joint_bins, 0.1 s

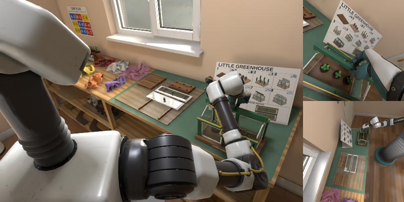R joints 22 42 102 17 -91 42, 495 -500 978, 2 -2 -100, 75 -66 3, 6, tips 15 36 124, 24 57 126, 6 57 126, -10 42 56, -22 42 51. Torso joints 354. Base. Camera -203 -196 1555, 81 8 -58, 1 -99 -13

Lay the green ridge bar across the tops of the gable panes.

127 128 127 128 130 128 0 128 128 128 128 128 128 128 128 128 128 128 128 128 128 128 128 128 128 128
